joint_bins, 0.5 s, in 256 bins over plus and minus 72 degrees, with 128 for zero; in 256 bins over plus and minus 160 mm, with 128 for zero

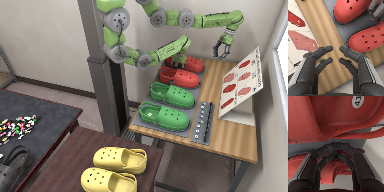R joints -52 -4 47 56 54 -109 -91, 311 223 49, -16 31 -94, -99 -1 17, 0, tips 18 -6 146, 18 7 146, -18 12 147, -18 -12 147. L joints 17 31 44 21 73 -147 19, 571 290 150, -21 -28 -94, -88 46 6, 16, tips 18 16 147, 18 -16 146, -18 -16 147, -18 16 147. Torso joints 722. Base. Camera 547 -1045 898, -28 70 -66, 94 34 -3

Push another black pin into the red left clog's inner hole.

129 126 129 129 129 127 128 0 128 128 128 128 128 128 128 128 128 128 128 128 128 128 128 128 128 128 128 31 128 128 128 128 128 128 128 128 128 128 128 128 128 128 128 128
